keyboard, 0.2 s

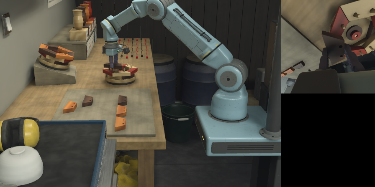R -142 496 1783, 1 100 0, 38 -1 92, 37. Camera 603, 0 34 94, 100 0 0

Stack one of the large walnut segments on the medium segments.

> a1 f1 s1 x37
